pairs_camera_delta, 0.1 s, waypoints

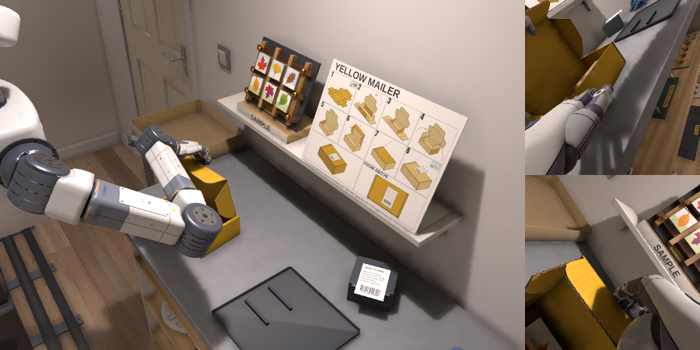R -214 -14 1508, 23 74 64, 45 -66 60, 68, tips 16 9 125, 21 94 126, 4 92 126, -12 91 122, -27 89 109. L -439 176 1589, 23 83 52, -97 14 21, 30, tips 55 -104 74, 27 -144 97, 4 -153 102, -18 -146 96, -40 -123 85. Base. Camera 1899, -1 -81 -58

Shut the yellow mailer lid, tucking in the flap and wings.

R: position x=-3 y=-30 z=-29 rotation rx=+1.2 ry=+0.9 rz=-1.4 grip=+11 thumb thumb_x=-1 thumb_y=-10 thumb_z=-1 index index_x=+0 index_y=+0 index_z=+0 middle middle_x=+0 middle_y=+2 middle_z=+0 ring ring_x=+0 ring_y=+4 ring_z=+0 little little_x=-1 little_y=+6 little_z=-2 | L: position x=-23 y=-36 z=+16 rotation rx=+1.1 ry=+0.4 rz=+1.3 grip=+1 thumb thumb_x=+0 thumb_y=+0 thumb_z=+0 index index_x=+0 index_y=+0 index_z=-1 ring ring_x=+0 ring_y=+1 ring_z=+1 little little_x=-1 little_y=+0 little_z=-1 | base forward=+0 left=+0 turn_left=-0.1
